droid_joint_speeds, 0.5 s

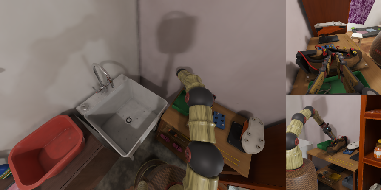R joints -29 56 13 53 -44 101 -42, 677 148 133, -15 -86 -49, -99 17 0, 17. Torso joints 159. Base. Head 39 54. Camera 38 242 841, 46 36 -81, 62 -78 0

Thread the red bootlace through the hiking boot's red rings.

[-0.01, -0.24, 0.04, 0.16, 0.07, -0.20, -0.03, 0.85, 0.000, 0.000, 0.000, 0.000, 0.00, 0.00]
